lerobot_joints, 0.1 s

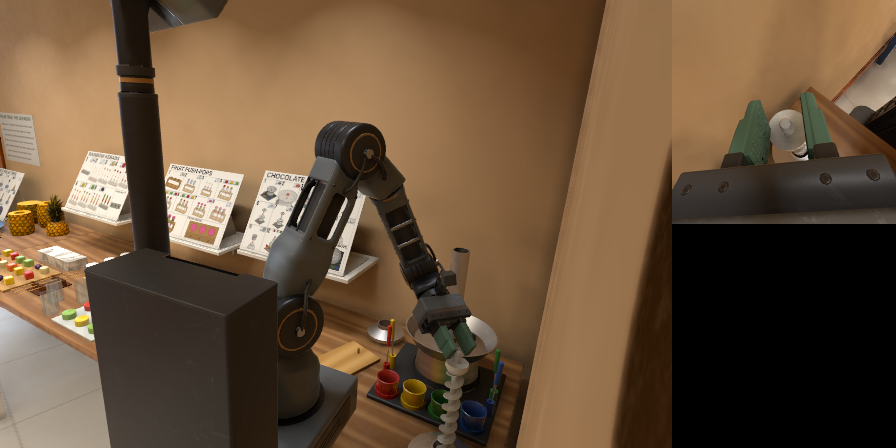R joints 29 18 131 -62 73 -32, 239 -282 290, -61 -62 -49, -72 70 1, 32. Torso joints 580. Base. Camera -481 -359 727, 86 42 -28, 44 -90 4
{"j1.pos": 29.2, "j2.pos": 18.0, "j3.pos": 130.7, "j4.pos": -62.0, "j5.pos": 72.5, "j6.pos": -32.2, "grip.pos": 34, "t1.pos": 580.3, "forward.pos": 0.0, "left.pos": 0.0, "turn_left.pos": 0.0}

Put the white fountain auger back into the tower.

{"j1.pos": 29.2, "j2.pos": 18.1, "j3.pos": 130.7, "j4.pos": -62.1, "j5.pos": 72.4, "j6.pos": -32.1, "grip.pos": 0, "t1.pos": 580.3, "forward.pos": -0.2, "left.pos": 0.0, "turn_left.pos": 0.0}
